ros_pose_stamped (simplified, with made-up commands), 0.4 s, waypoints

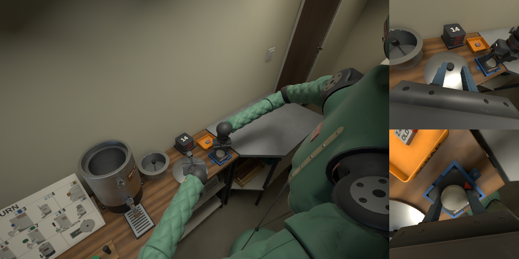R 514 -285 37, 0 0 -100, -83 -56 0, 58. L 603 -49 163, 45 -68 -57, -83 -55 0, 34. Camera 323 519 970, 32 -67 -67, -90 -43 0
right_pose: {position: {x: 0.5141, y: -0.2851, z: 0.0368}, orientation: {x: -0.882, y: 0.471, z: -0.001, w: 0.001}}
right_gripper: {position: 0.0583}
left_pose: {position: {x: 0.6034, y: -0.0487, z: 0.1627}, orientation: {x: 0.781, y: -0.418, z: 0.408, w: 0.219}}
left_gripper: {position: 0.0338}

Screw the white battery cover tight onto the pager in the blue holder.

right_pose: {position: {x: 0.5141, y: -0.2848, z: 0.0373}, orientation: {x: -0.823, y: 0.569, z: -0.001, w: 0.002}}
right_gripper: {position: 0.0481}
left_pose: {position: {x: 0.6036, y: -0.0485, z: 0.1626}, orientation: {x: 0.781, y: -0.418, z: 0.408, w: 0.219}}
